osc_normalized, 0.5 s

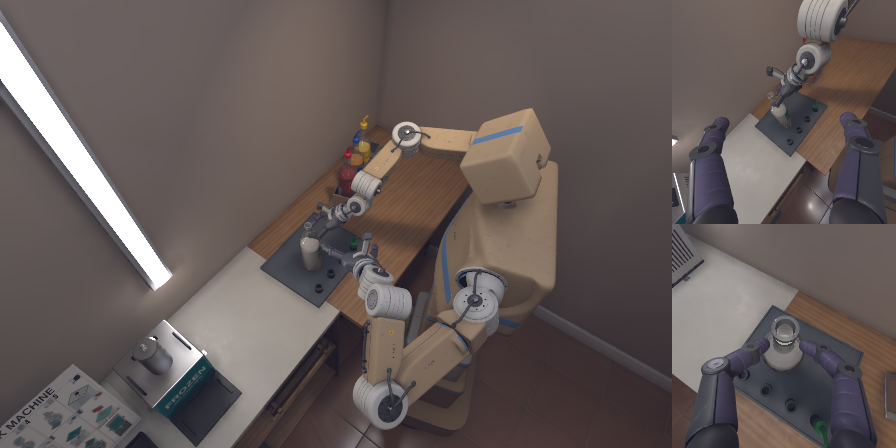R 561 -14 252, 68 15 -72, 22 -98 0, 34, tips 0 -25 146, 0 26 146. L 369 162 487, 48 -70 -53, -87 -43 -23, 126, tips 0 75 146, 0 -74 147. Base. Camera 196 754 1397, 20 -57 -80, -94 -34 0

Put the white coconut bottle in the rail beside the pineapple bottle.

[0.045, 0.011, -0.033, 0.000, 0.000, 0.000, 0.90, 0.000, 0.190, -0.086, 0.000, -0.253, -0.136, 0.000, 0.000, 0.000, 0.000, 0.000, 0.000, -1.00, 0.000, 0.000, 0.000, 0.000, 0.000, 0.000, 0.000, 0.000, 0.000]
